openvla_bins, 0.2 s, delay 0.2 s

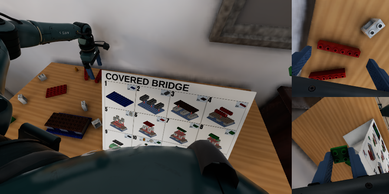R 342 -60 285, 0 63 78, -52 66 -54, 31. L -270 -147 716, 0 64 77, -9 77 -64, 108. Base. Head 22 50. Camera 514, 0 -64 -77

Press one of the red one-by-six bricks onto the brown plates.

128 128 128 128 128 128 0 128 133 134 128 128 128 158 128 128 128 128 128
